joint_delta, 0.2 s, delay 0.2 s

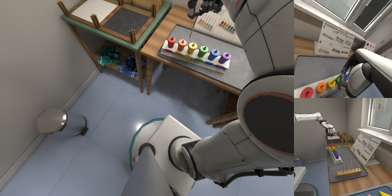R joints -52 9 81 -75 102 52, 520 336 241, 10 -6 -99, 87 -49 11, 0, tips 25 55 154, 26 78 157, 9 63 96, -14 58 85, -30 57 77. Torso joints 270. Base. Camera -16 193 550, 28 23 -93, 63 -78 0

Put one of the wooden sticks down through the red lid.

R441593395474562501500t500502499i500498499m500500500r500500500l500500500 B500500500
